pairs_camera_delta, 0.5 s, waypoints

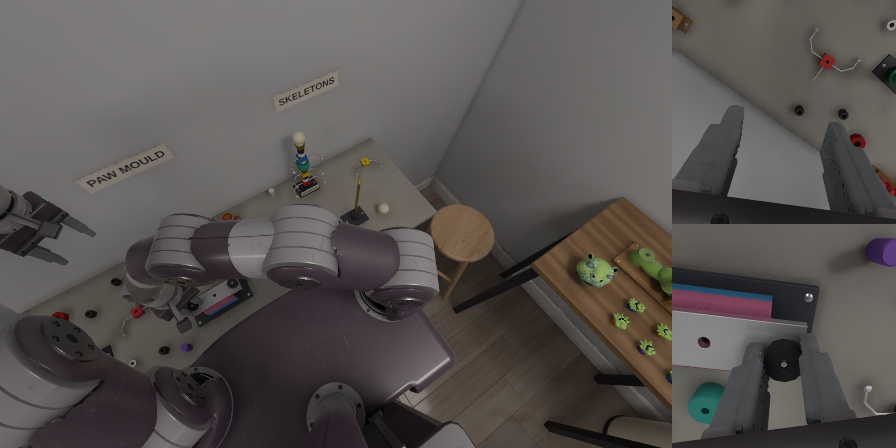R -387 219 795, 0 44 90, -64 69 -33, 26. L -529 41 592, 0 43 90, -49 79 -38, 58. Base. Camera 888, 0 -44 -90

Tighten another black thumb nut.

R: position x=+0 y=+1 z=+0 rotation rx=-0.2 ry=+25.9 rz=+53.7 grip=-26 | L: position x=+0 y=+0 z=+0 | base forward=+0 left=+0 turn_left=+0.0
